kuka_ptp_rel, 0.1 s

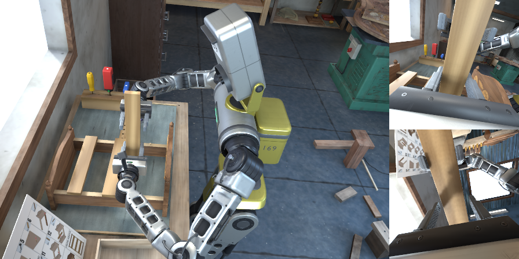R joints 41 46 -46 115 133 -41 115, 389 -9 357, 0 100 1, -100 0 0, 69. L joints 39 45 -58 107 139 -39 -84, 389 -5 266, -1 -100 -3, -100 1 0, 50. Torso joints 467. Base. Camera 285 884 1166, -9 -74 -67, -99 2 11

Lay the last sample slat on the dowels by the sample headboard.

R: PTP_REL {A1 -1.24, A2 1.42, A3 1.72, A4 0.03, A5 1.54, A6 -1.48, A7 -1.07}
L: GRIP(39.5)
